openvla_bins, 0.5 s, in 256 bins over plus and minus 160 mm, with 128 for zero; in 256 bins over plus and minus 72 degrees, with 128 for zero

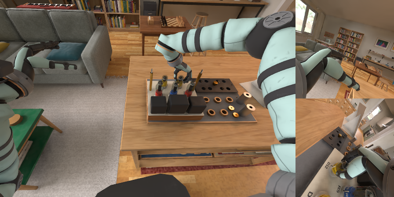R 166 -94 589, -3 62 78, 99 10 -5, 28, tips 13 18 104, 18 59 105, 4 58 105. L -234 -120 323, 61 -36 70, 67 71 -22, 81, tips 13 10 103, 18 -89 104, 3 -89 105. Base. Camera 511, 3 -62 -78

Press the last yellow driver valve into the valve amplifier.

128 128 128 128 128 128 21 130 151 119 127 113 123 128 120 125 128 128 128 128 128 128 255 128 128 128 128 128 128 128 128 128 128 128 128
